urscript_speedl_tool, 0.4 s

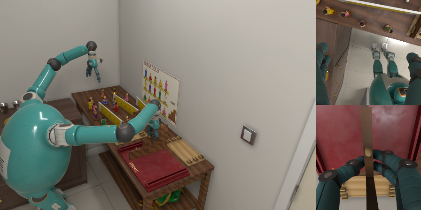R 18 885 1280, 0 100 1, -52 0 85, 5, tips 0 -11 144, 12 11 146, -12 11 146. L -441 671 1725, 0 100 0, 70 0 -72, 126, tips 0 75 145, 12 -74 147, -12 -74 147. Base. Camera 1907, 2 45 89, 100 -5 0

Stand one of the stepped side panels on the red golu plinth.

speedl(in_tool([0.012, -0.227, 0.000, 0.00, 0.00, 0.00]), a=5) # right
rq_move(255) # right
set_thumb([0.000, 0.000, 0.000]) # right
set_index([0.000, 0.000, 0.000]) # right
set_middle([0.000, 0.000, 0.000]) # right
speedl(in_tool([0.000, 0.000, 0.000, 0.00, 0.00, 0.00]), a=5) # left
rq_move(0) # left
set_thumb([0.000, 0.000, 0.000]) # left
set_index([0.000, 0.000, 0.000]) # left
set_middle([0.000, 0.000, 0.000]) # left
set_base([0.000, 0.000, 0.000])
